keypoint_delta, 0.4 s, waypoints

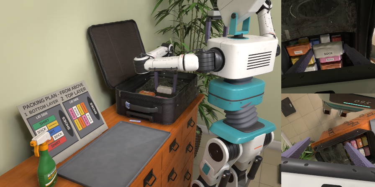R 445 235 1544, 0 100 0, -86 0 -51, 128. L 155 545 1554, -1 100 -1, 89 0 -46, 111. Base. Camera 687, 0 35 94, 100 0 0

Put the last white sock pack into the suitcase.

R500500500 L499507499493500506510500497 B500500500
